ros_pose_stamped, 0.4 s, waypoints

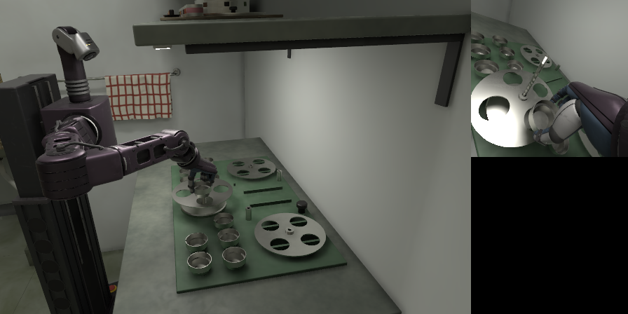R 422 -166 970, -9 11 -99, 80 60 -1, 34, tips 13 7 105, 13 70 105, 6 37 53, -8 35 47, -18 35 43. Base. Camera 499 -1017 1424, 3 92 -39, 100 -4 -3
pose: {position: {x: 0.4216, y: -0.1660, z: 0.9695}, orientation: {x: -0.448, y: -0.891, z: -0.029, w: 0.064}}
gripper: {position: 0.0343}
thumb: {thumb_x: 0.0127, thumb_y: 0.0070, thumb_z: 0.1045}
index: {index_x: 0.0128, index_y: 0.0703, index_z: 0.1054}
middle: {middle_x: 0.0056, middle_y: 0.0374, middle_z: 0.0529}
ring: {ring_x: -0.0081, ring_y: 0.0353, ring_z: 0.0472}
little: {little_x: -0.0185, little_y: 0.0352, little_z: 0.0425}
base: {forward: 0.0000, left: 0.0000, turn_left: 0.000}

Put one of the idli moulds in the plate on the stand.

pose: {position: {x: 0.4252, y: -0.1551, z: 0.9549}, orientation: {x: -0.448, y: -0.891, z: -0.032, w: 0.064}}
gripper: {position: 0.0189}
thumb: {thumb_x: 0.0127, thumb_y: 0.0196, thumb_z: 0.1038}
index: {index_x: 0.0133, index_y: 0.0593, index_z: 0.1050}
middle: {middle_x: 0.0056, middle_y: 0.0375, middle_z: 0.0529}
ring: {ring_x: -0.0082, ring_y: 0.0354, ring_z: 0.0471}
little: {little_x: -0.0182, little_y: 0.0352, little_z: 0.0424}
base: {forward: -0.0001, left: -0.0001, turn_left: 0.000}
